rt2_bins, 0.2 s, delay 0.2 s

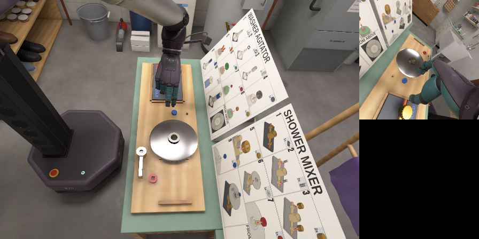R 547 -115 109, -2 -2 -100, -12 -99 3, 70, tips 15 4 124, 24 89 125, 7 89 125, -10 40 66, -21 39 59. Base. Camera 506 -571 668, 10 53 -84, 100 -4 9

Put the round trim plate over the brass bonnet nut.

0 130 97 117 127 129 159 70 128 128 128 128 128 128 128 128 128 128 128 128 128 128 128 128 128 128
